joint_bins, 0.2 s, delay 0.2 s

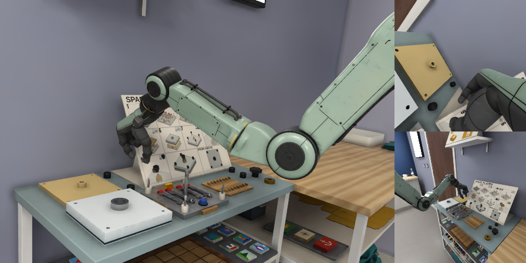R joints -23 26 88 -22 -78 -2, 714 185 106, 11 -34 -93, 96 27 1, 21, tips 19 28 149, 20 84 150, 8 52 89, -13 48 79. Torso joints 674. Base. Camera -92 691 377, 73 -66 -19, -65 -75 9

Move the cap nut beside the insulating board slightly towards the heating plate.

131 144 90 131 154 117 45 128 128 128 128 128 128 128 128 128 128 128 128 128 128 128 128
